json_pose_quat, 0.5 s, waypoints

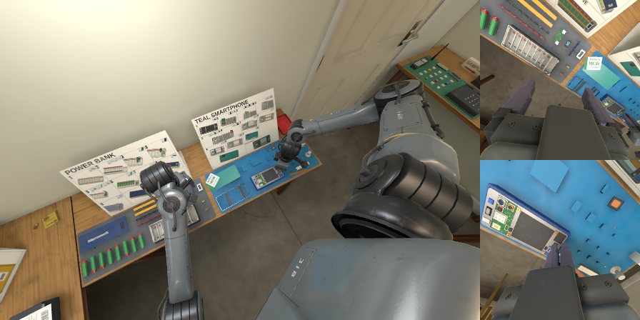R 244 -441 57, 0 0 -100, 32 -95 0, 8. L 462 -30 241, 0 0 -100, 0 -100 0, 94. Base. Head -52 66. Camera 197 -47 902, 25 -32 -91, -79 -62 0
{"right": {"position": [0.244, -0.441, 0.057], "rotation": [0.001, 0.987, 0.163, 0.000], "gripper": 0.008}, "left": {"position": [0.462, -0.030, 0.241], "rotation": [0.000, -1.000, 0.000, 0.000], "gripper": 0.094}, "base": [0.000, 0.000, 0.000], "head": [-0.906, 1.152]}

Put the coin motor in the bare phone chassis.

{"right": {"position": [0.252, -0.429, 0.045], "rotation": [0.001, 0.999, 0.045, 0.000], "gripper": 0.007}}
